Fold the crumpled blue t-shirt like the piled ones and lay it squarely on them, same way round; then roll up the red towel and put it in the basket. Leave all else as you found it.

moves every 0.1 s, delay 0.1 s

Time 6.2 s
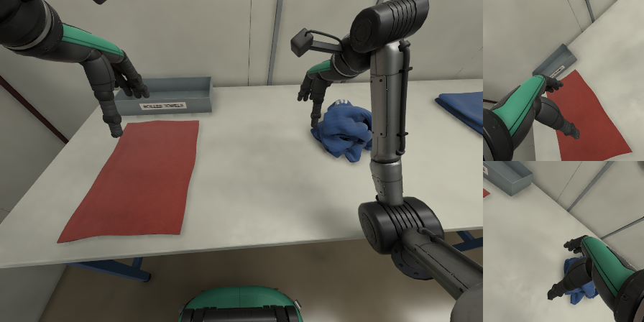C550 R544564348500600500496500600096t515488623i521606624m504606625r487607622l472604602e574581280 L452546318500600499503499400096t515512623i521394624m504394625r487393622l472396602e392552269 E499539

hold
E490498
E465494
E431488
E400483
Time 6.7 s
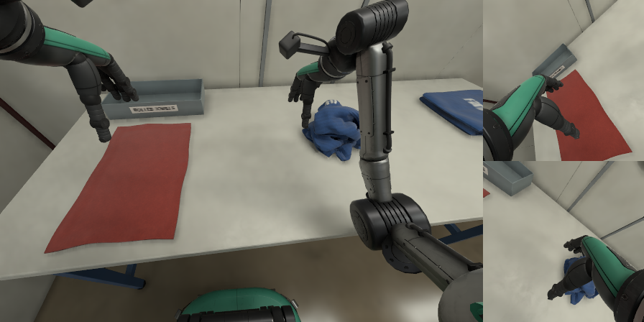C549 R535564351500600500489500599096t515488623i521606624m504606625r487607622l472604602e570582285 L445546314500600499510499401096t515512623i521394624m504394625r487393622l472396602e390552261 E494538

E382479
E382479
E400482
E434489
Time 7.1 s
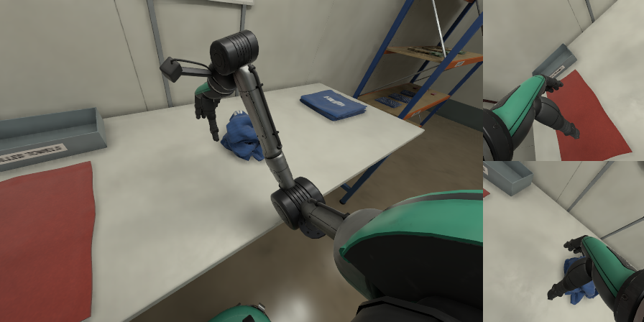C542 R476567351500600500445500584096t515488623i521606624m504606625r487607622l472604602e537584309 L413548278500600499554499416096t515512623i521394624m504394625r487393622l472396602e388554206 E467533

hold
hold
hold
hold
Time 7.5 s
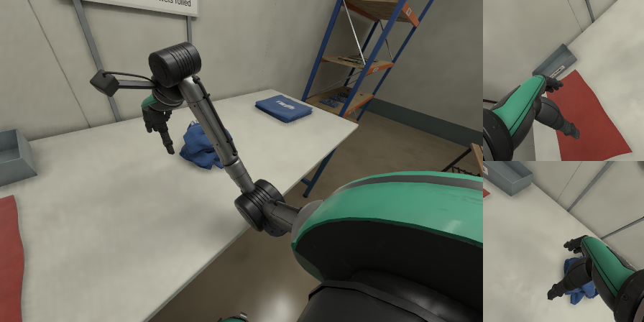C539 R456567345500600500432500573096t515488623i521606624m504606625r487607622l472604602e524585313 L407549262500600499567499426096t515512623i521394624m504394625r487393622l472396602e393555187 E457532

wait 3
R500496500 L501496499
R501490499e501490498 L501490499e502491498
R501483499e503482496 L501483499e504483496
R501476499501500501500e504475495 L501477499501500501500e506478496
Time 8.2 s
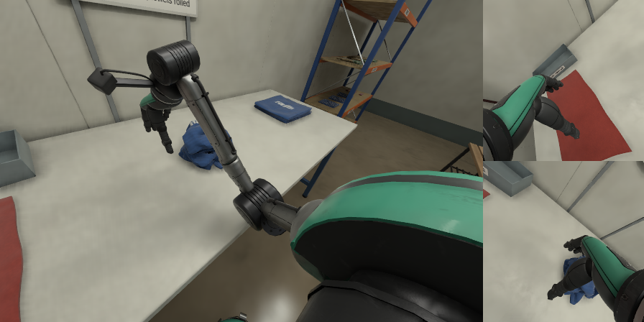C539 R456567345500600500432500573096t515488623i521606624m504606625r487607622l472604602e523584314 L406548262500600499568499426096t515512623i521394624m504394625r487393622l472396602e393555187 E457532

R501474499e503474496 L501475499e506478499
R501473500e502472497 L501474500e505477500
R500478500e503475496 L500478500e505478498
R500481500e503477495 L499480500e505479497
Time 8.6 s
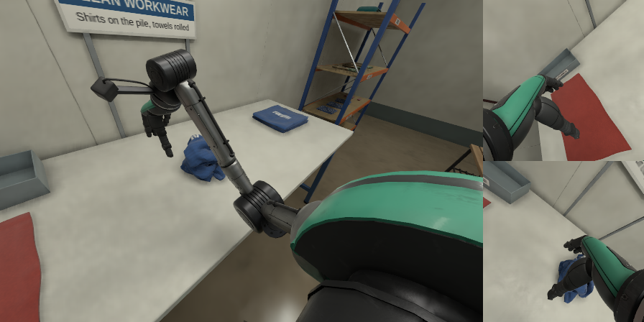C537 R452566349499600501431499573096t515488623i521606624m504606625r487607622l472604602e520584316 L403548265499600500568501427096t515512623i521394624m504394625r487393622l472396602e392556190 E457532

R500480500e503477496 L500479500e505479497
R500479500e503476496 L501479500e505479498
R500480500e503476496 L500480500e505480498
R500480500e503477496 L500480500e505480497
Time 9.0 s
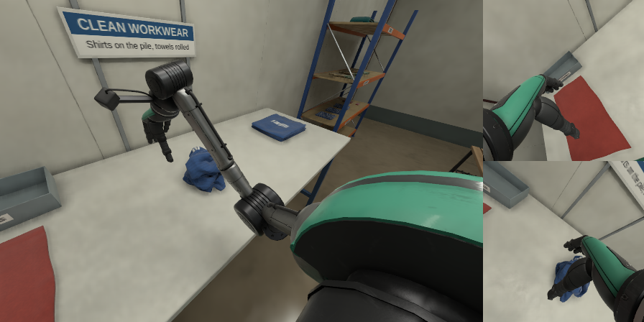C536 R449568352499600501431499573096t515488623i521606624m504606625r487607622l472604602e518584318 L400549268499600500568501427096t515512623i521394624m504394625r487393622l472396602e392557192 E457532

R500481500e503477496 L500481500e504480497
R500480500e502477497 L500480500e504480498
R500480500e502477497 L500480500e504480499
R500480500e502477497 L500480500e504480499
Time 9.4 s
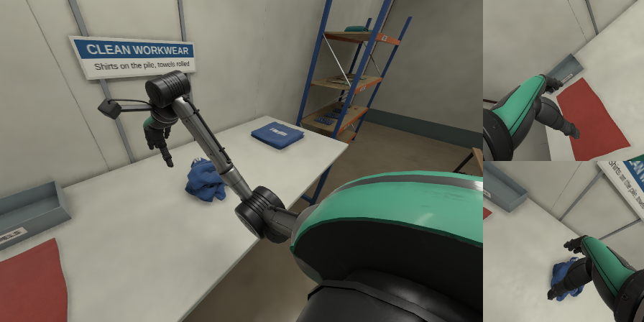C534 R446569355499600501431499573096t515488623i521606624m504606625r487607622l472604602e517584319 L398551271499600500568500427096t515512623i521394624m504394625r487393622l472396602e391558193 E457532

R500481500e502477497 L499480501e504481500
R500484500e502479496 L499483501e504482499
R500488500499500500500e503482495 L500488500499500499500e504485497
Re502490497 L500495500e503493499
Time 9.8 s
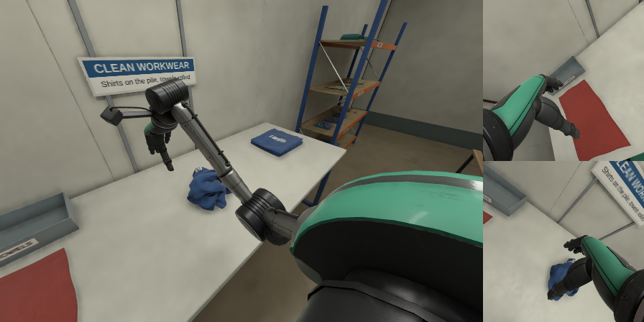C533 R444571357499600501431499573096t515488623i521606624m504606625r487607622l472604602e516584320 L395552273499600500568500427096t515512623i521394624m504394625r487393622l472396602e391560195 E457532

R500499501 Le501500500
R500502501
hold
hold
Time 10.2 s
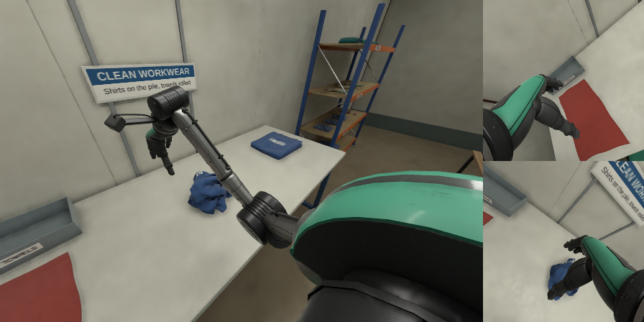C533 R443573358500600500431500572096t515488623i521606624m504606625r487607622l472604602e516585319 L395555274500600499568499427096t515512623i521394624m504394625r487393622l472396602e391562196 E457532

hold
B500497500
B500491501
B500484502
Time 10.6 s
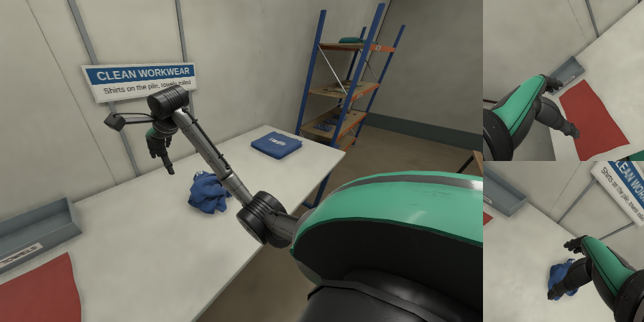C533 R444573358500600500431500573096t515488623i521606624m504606625r487607622l472604602e516585320 L395554274500600499568499427096t515512623i521394624m504394625r487393622l472396602e391561196 E457532

R503500502500500500500 B501476502
B501468503
B501461504
R502500502 B501455504
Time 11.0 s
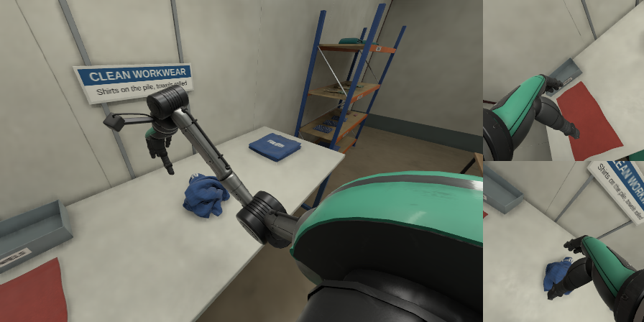C533 R444573358500600500431500572096t515488623i521606624m504606625r487607622l472604602e517585320 L395554274501600499568499427096t515512623i521394624m504394625r487393622l472396602e391561196 E457532

B502450505
B502446505
B502442505
B502439506
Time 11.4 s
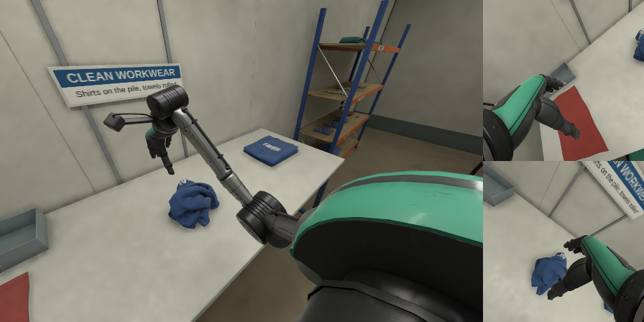C533 R444573358500600500431500573096t515488623i521606624m504606625r487607622l472604602e516585320 L395554274500600499568499427096t515512623i521394624m504394625r487393622l472396602e391561196 E457532

B502438506
B502438506
B502439506
B501441506
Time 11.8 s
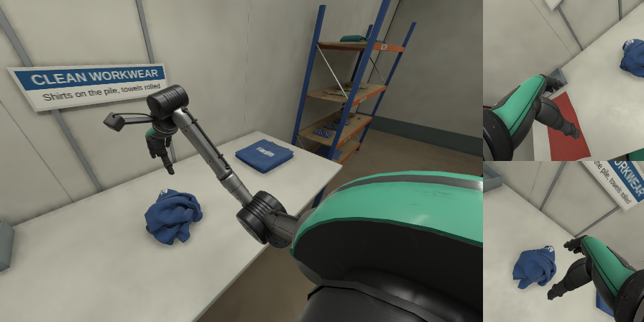C533 R443573358500600500431500573096t515488623i521606624m504606625r487607622l472604602e516585319 L395554274500600499568499427096t515512623i521394624m504394625r487393622l472396602e391561195 E457532

B501444505
B502448505
B502453505
B501459504
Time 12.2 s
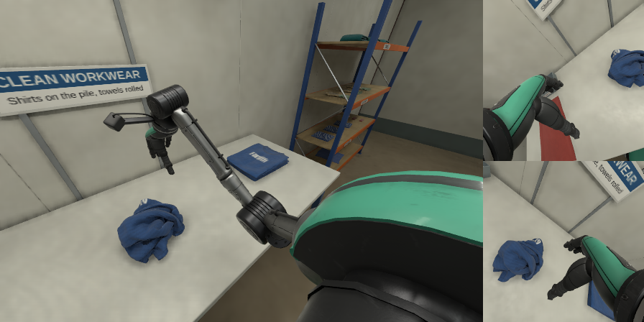C533 R443573358500600500431500573096t515488623i521606624m504606625r487607622l472604602e515585319 L395554274500600499568499427096t515512623i521394624m504394625r487393622l472396602e390561195 E457532

B501465503
B501472502
B500480502
B500488501
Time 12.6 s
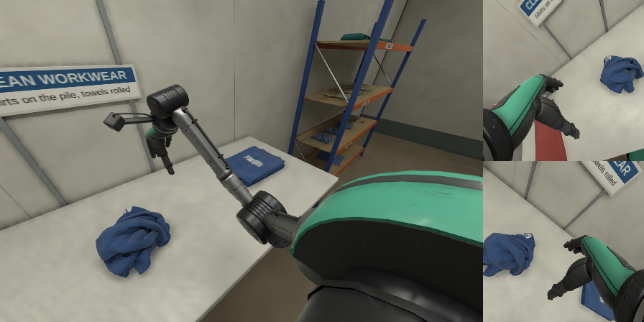C533 R443573357499600500431500573096t515488623i521606624m504606625r487607622l472604602e515585319 L395554274500600499568499427096t515512623i521394624m504394625r487393622l472396602e390561195 E457532

hold
hold
hold
hold
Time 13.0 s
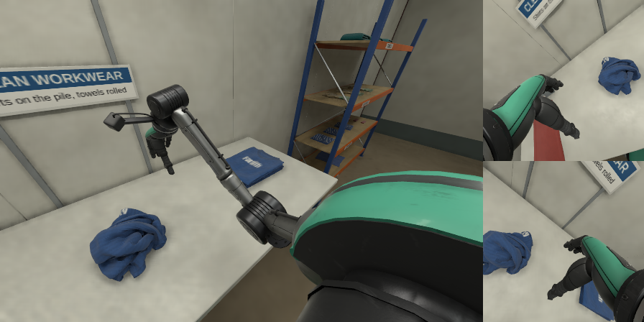C533 R443573358500600500431500573096t515488623i521606624m504606625r487607622l472604602e516585319 L395554274500600499568499427096t515512623i521394624m504394625r487393622l472396602e391561196 E457532

hold
hold
E512503
E538510
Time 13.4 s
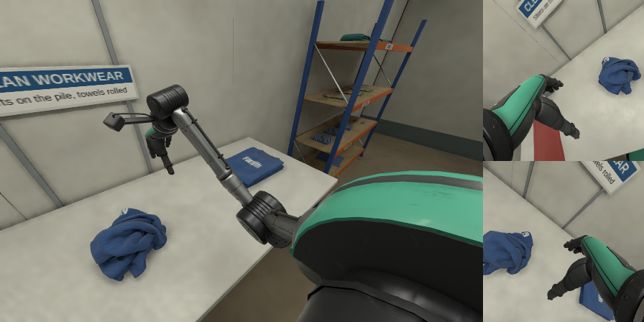C533 R443573358500600500431500573096t515488623i521606624m504606625r487607622l472604602e516585319 L395554274500600499568499427096t515512623i521394624m504394625r487393622l472396602e391561195 E457532

E572519
E602527
E620532
E620532
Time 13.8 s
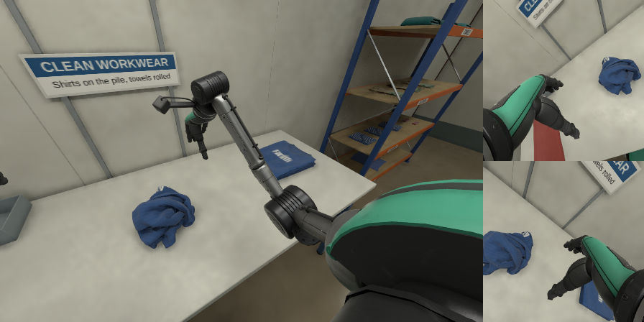C537 R476572368500600500451500587096t515488623i521606624m504606625r487607622l472604602e537583314 L409553299500600499549499413096t515512623i521394624m504394625r487393622l472396602e386560224 E471535

E602527
E568518
hold
hold
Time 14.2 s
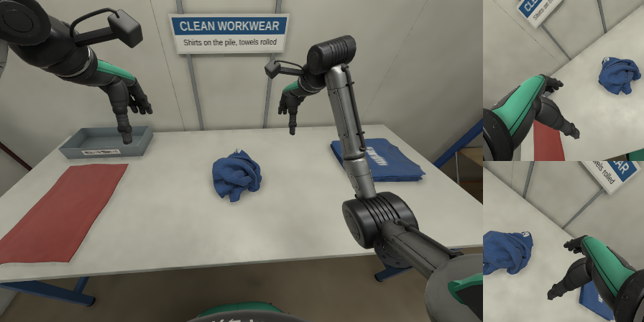C544 R540569366500600500494500600096t515488623i521606624m504606625r487607622l472604602e571581291 L449550334500600499505499400096t515512623i521394624m504394625r487393622l472396602e395557276 E497542

hold
hold
hold
hold
R496505498t500501500i500499500m500499500r500499500l500499500
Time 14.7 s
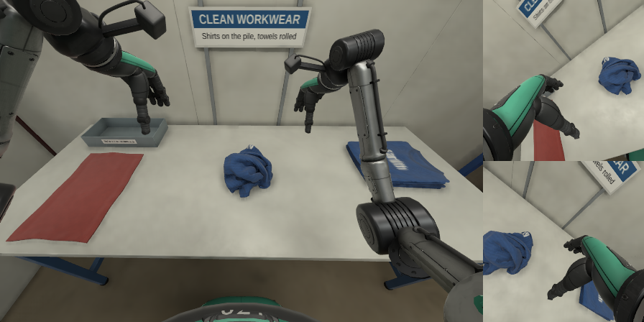C545 R546569365500600500499500600096t515488623i521606624m504606625r487607622l472604602e574581287 L454550336500600499500499400096t515512623i521394624m504394625r487393622l472396602e398557282 E500543

R491511496t500506501i500494501m500493500r500493500l500495503
R485517494500501500500t500512501i500489501m500488500r500488500l500492504
R481521493t500515501i500486501m500488500r500488500
R478525492500502500500t500513500i500488500m500488500r500488500l501493503
